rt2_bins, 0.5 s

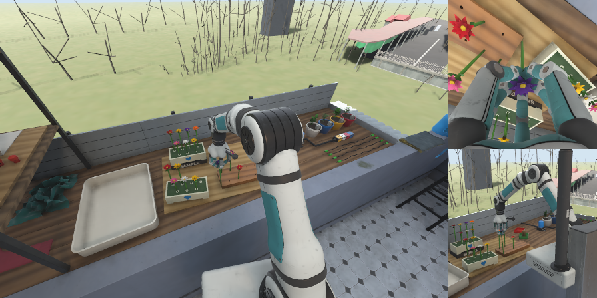R 631 96 209, 0 0 -100, 23 97 0, 6, tips 0 -12 145, 11 -3 144, 6 8 144, -6 8 144, -9 -2 144. Base. Camera 26 174 865, 73 -12 -67, -16 -99 0

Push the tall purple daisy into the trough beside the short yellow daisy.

0 129 147 143 129 125 113 255 128 128 128 127 128 127 128 128 128 128 128 128 128 128 128 128 128 128
